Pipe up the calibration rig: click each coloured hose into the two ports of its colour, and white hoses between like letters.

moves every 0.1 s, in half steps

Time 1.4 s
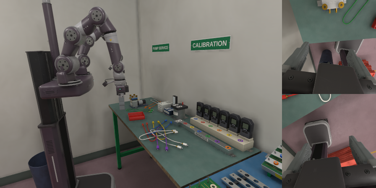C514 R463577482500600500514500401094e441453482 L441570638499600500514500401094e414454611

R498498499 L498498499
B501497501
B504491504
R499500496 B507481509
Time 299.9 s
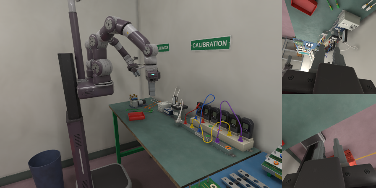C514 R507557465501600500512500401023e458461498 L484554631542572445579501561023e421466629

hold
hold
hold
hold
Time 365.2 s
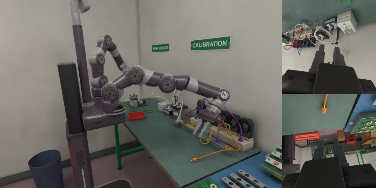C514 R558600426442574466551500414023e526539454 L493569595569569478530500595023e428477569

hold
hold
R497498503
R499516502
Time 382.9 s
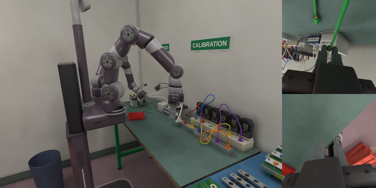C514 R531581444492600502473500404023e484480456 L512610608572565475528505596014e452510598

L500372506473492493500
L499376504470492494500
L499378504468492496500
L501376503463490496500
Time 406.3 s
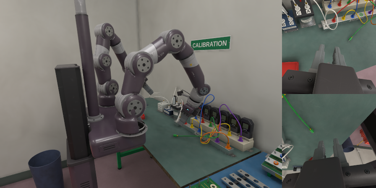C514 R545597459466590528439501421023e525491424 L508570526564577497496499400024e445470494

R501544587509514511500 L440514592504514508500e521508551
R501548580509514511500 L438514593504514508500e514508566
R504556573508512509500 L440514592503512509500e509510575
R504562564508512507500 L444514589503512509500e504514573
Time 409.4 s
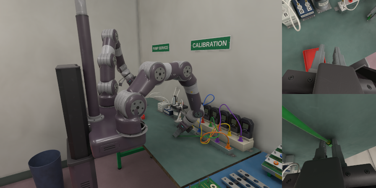C514 R544629485457582537435500424012e539523443 L490575555556582490482500402024e448475517

hold
hold
R498496499499500497500
R501482498499496489500
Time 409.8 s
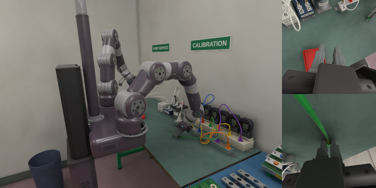C514 R544629485458583537435500424012e539522443 L490576555556582490482500402024e448475517

R504464495499492479500
R510450489495486463500
R516442484493480451500
R518440478490476446500
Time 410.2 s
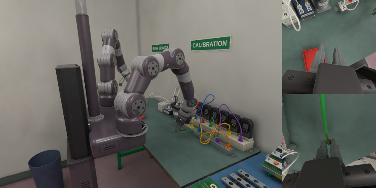C514 R547618482480593530446516417012e530508442 L490575555556582490482500402024e448475517

R523444474487474443500
R533452469485472443500
R540460467484474446500
R538470475487478456500
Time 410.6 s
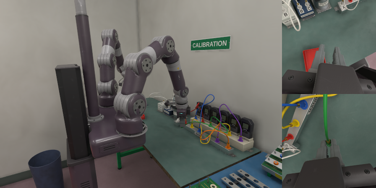C514 R554608476515597519472523407012e519495440 L490575555556582490482500402024e448475517

R535480484490482465500
R533486488491484470500
R542486487490482467500
R558486483487478458500
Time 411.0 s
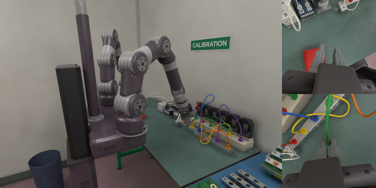C514 R562606474535592516491520402012e513495437 L490576555556582490482500402024e448475517

R573490482483476450500
R581496484482476452500
R584508488483478455500
R581526491486482460500e506580496 Le500498500
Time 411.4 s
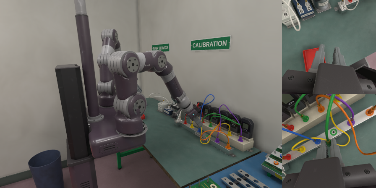C514 R579607471561578513512507401012e508510431 L490575555556582490482500402024e448475517

R567536495487488468500e517572506 Le500496500
R543536497492492479500e520552511
R523528499497494489500e512536508 Le500500500
R509512499499498496500
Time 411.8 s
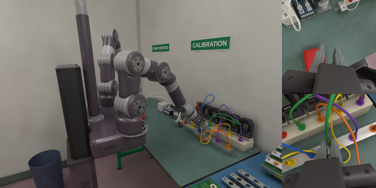C514 R588614471570570513519500402012e512521433 L490575555556582490482500402024e448474517

hold
hold
hold
R501510492499500489500e499514502
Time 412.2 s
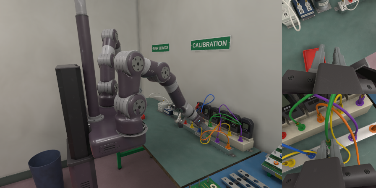C514 R588614471571569513518500402012e512522433 L490575555556582490482500402024e448474517

R501518490500500481500e500524506 Le499500497
R500516494501500485500e504518508
R499512497502500494500e508508507
Re505504504
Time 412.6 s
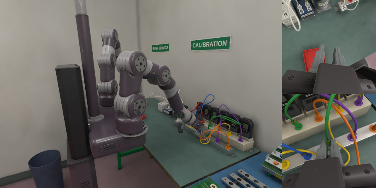C514 R588618470576563513518498402012e513525434 L490575555556582490482500402024e448474517

hold
hold
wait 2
R499500497
R498502499
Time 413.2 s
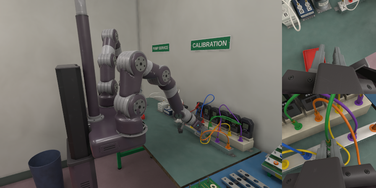C514 R588618470576563513518498402012e513526435 L490575555556582490482500402024e448474517

R499506497e506502506
R499510497e508502507 Le499502497
R497514497499500502500e512502508
R497518495499500504500
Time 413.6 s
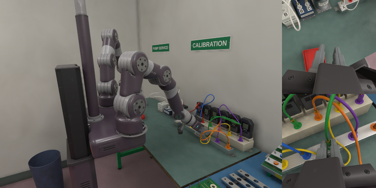C514 R588619470577563513518498402012e514526436 L490575555557582490482500402024e448474517

R496524492498500506500
R496528492498500508500
R496532492497500510500e512510508
R496536492e515508507 Le499502497
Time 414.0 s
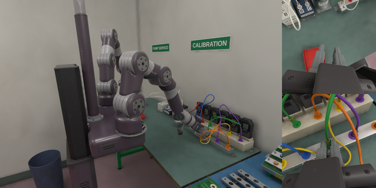C514 R587621470576563513518498402012e515527437 L489575555557582490482500402024e448474518

R497532491
hold
R498520493498500508500
R499510496499500504500
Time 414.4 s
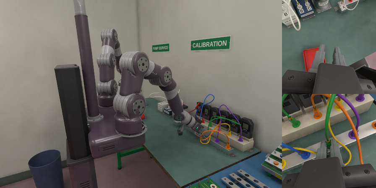C514 R587621470577563513518499402012e516527437 L489575555557582490482500402024e448474517

R499502496499500502500e504494506
R501496498500500500500e508490507 Le498500499
hold
hold
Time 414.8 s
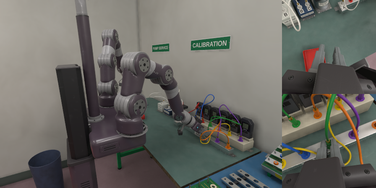C514 R587621470576563513518499402012e516525438 L490576555556582490482500402024e448475517

hold
hold
R501496498501500498511
hold
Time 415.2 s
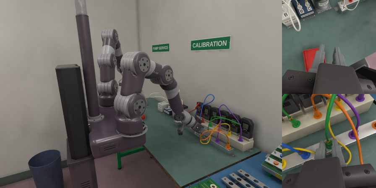C514 R588621470577563513518499402023e516526438 L490575555556582490482500402024e448475517

R501496498
hold
R497496497
R485486495
R469474492
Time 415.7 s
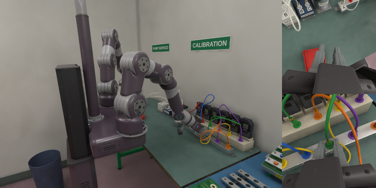C514 R587619470577563513518499402023e515524437 L490575555556582490482500402024e448475517

R455458489
R443448488e467440491 Le500498500
R440444484e465434491 Le502498501
R442444483499500504500
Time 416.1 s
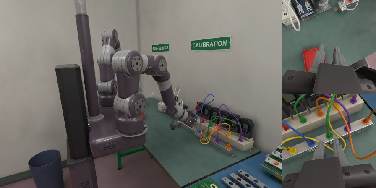C514 R575609467577563514518499402023e508513435 L490575555556582490482500402024e448474517

R444446479497502516500
R441448474495502528500
R437450473496502532500e482408479 Le500502500
R442452472497502528500e488412486 Le500502500
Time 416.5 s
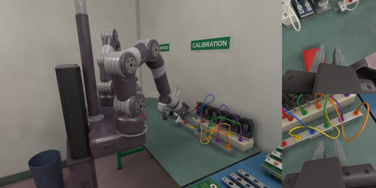C514 R562598463566575512518500402023e501495429 L490575555556582490482500402024e448474517

R455462477497502522500
R470472484498502514500
R484488491498500508500
R493496496
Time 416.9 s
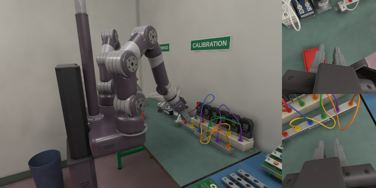C514 R555592460557582510518500402023e498485426 L490575555556582490482500402024e448474517

R499500497
hold
hold
hold
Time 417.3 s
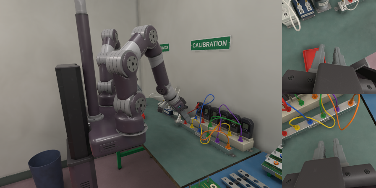C514 R555592460556582510518500402023e499485426 L490575555556582490482500402024e448474517

hold
hold
hold
hold
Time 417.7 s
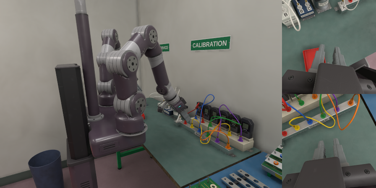C514 R555592460556582510518500402023e499485426 L490575555556582490482500402024e448474517

hold
hold
hold
hold
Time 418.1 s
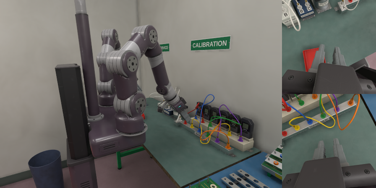C514 R555592460556582510518500402023e499485426 L490575555556582490482500402024e448474517

done
